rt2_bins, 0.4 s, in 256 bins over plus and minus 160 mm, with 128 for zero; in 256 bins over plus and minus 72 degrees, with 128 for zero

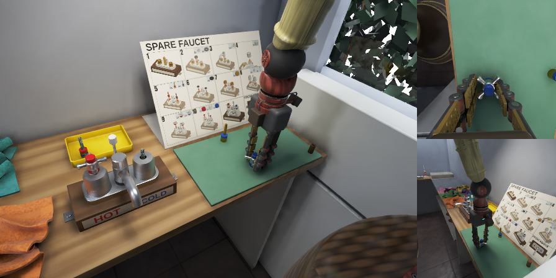R 515 -5 898, 1 0 -100, 93 36 0, 34. Camera 57 256 1350, 76 -20 -62, -19 -98 9

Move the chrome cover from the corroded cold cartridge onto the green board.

0 128 128 128 128 128 128 152
